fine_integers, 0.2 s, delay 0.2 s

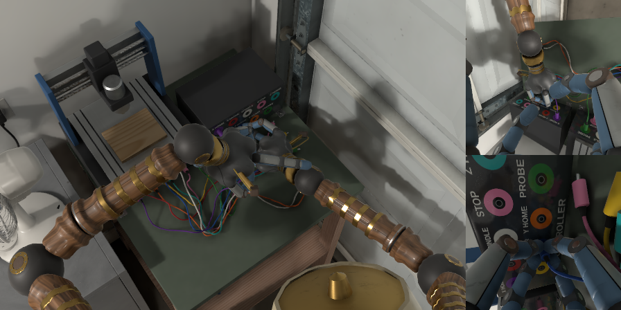R 915 44 864, 79 55 -26, -56 48 -67, 7, tips 0 -12 177, 13 1 177, 0 15 178, -14 0 178. L 665 46 1101, 26 -44 -86, -91 17 -37, 31, tips 0 25 163, 143 0 160, 0 -25 163, -146 0 157. Base. Camera 4 114 2301, 50 -2 -87, -8 -100 -3
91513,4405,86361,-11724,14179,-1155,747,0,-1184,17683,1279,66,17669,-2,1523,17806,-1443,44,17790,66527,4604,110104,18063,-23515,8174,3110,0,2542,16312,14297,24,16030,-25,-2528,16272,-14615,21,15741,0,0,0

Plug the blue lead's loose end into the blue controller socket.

92930,5292,85900,-11380,13575,-1115,0,0,706,16445,-1395,-38,15825,3,-1557,15782,1514,-43,15705,66725,4581,109970,18054,-23491,8166,3120,0,2551,16316,14678,24,15652,-24,-2503,16327,-14634,23,15721,0,0,0
